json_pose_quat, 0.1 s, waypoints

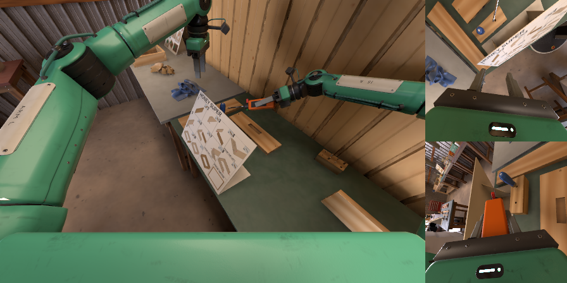R 662 -210 1072, 16 81 -56, 60 -53 -60, 42. L 721 46 1191, 0 0 -100, -96 28 1, 48. Base. Head 0 50. Camera 134 -2 1456, 64 0 -77, 0 -100 0
{"right": {"position": [0.662, -0.210, 1.072], "rotation": [0.414, -0.849, -0.249, -0.216], "gripper": 0.042}, "left": {"position": [0.721, 0.046, 1.191], "rotation": [0.001, 0.601, -0.799, -0.003], "gripper": 0.048}, "base": [0.000, 0.000, 0.000], "head": [-0.001, 0.873]}

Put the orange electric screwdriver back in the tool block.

{"right": {"position": [0.664, -0.202, 1.078], "rotation": [0.405, -0.878, -0.194, -0.166], "gripper": 0.032}, "left": {"position": [0.721, 0.047, 1.191], "rotation": [-0.001, 0.605, -0.796, -0.004]}, "base": [0.000, 0.000, 0.001]}
